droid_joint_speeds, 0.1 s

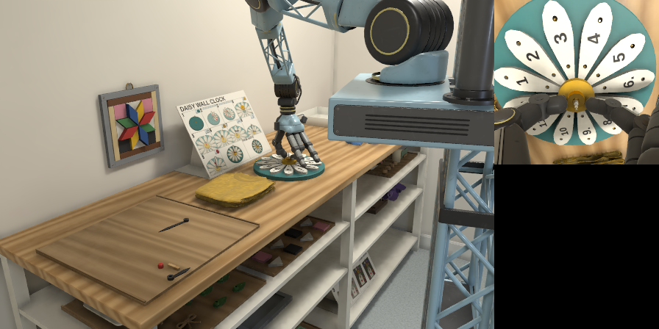R joints 30 72 -34 86 54 42 121, 496 -572 47, -3 2 -100, -87 50 3, 25, tips 0 -25 158, 30 123 158, 0 23 160, -30 113 167. Torso joints 743. Base. Camera 4 1023 583, 37 -87 -32, -93 -38 -3

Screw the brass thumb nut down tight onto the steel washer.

[0.16, -0.11, 0.29, 0.02, -0.43, -0.22, -1.47, 0.84, 0.000, 0.000, 0.000, 0.000, 0.000, 0.000, 0.000, 0.000, 0.000, 0.000, 0.079, -0.068, 0.000, 0.000, 0.000, 0.00]
